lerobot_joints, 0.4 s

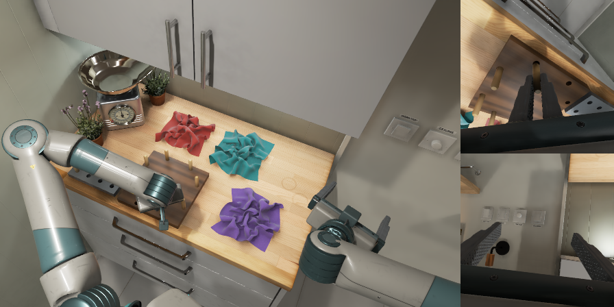R joints 143 42 -94 136 -99 102 -78, 518 -224 401, 85 -24 -47, 27 96 0, 128. L joints 124 52 -116 143 -92 89 -48, 447 303 81, 24 25 -94, -71 70 1, 13. Torso joints 649. Base. Camera 19 -74 1092, 57 20 -79, 41 -91 6
{"right_j1.pos": 143.2, "right_j2.pos": 41.8, "right_j3.pos": -93.6, "right_j4.pos": 135.7, "right_j5.pos": -99.3, "right_j6.pos": 101.7, "right_j7.pos": -78.2, "right_grip.pos": 100, "left_j1.pos": 123.7, "left_j2.pos": 52.2, "left_j3.pos": -115.8, "left_j4.pos": 142.8, "left_j5.pos": -91.8, "left_j6.pos": 89.1, "left_j7.pos": -48.4, "left_grip.pos": 10, "t1.pos": 649.3, "forward.pos": 0.0, "left.pos": 0.0, "turn_left.pos": 0.0}

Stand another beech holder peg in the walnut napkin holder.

{"right_j1.pos": 143.2, "right_j2.pos": 41.8, "right_j3.pos": -93.6, "right_j4.pos": 135.7, "right_j5.pos": -99.4, "right_j6.pos": 101.7, "right_j7.pos": -78.2, "right_grip.pos": 100, "left_j1.pos": 122.1, "left_j2.pos": 52.2, "left_j3.pos": -116.4, "left_j4.pos": 143.2, "left_j5.pos": -94.0, "left_j6.pos": 88.7, "left_j7.pos": -47.6, "left_grip.pos": 0, "t1.pos": 649.3, "forward.pos": 0.0, "left.pos": 0.0, "turn_left.pos": 0.0}
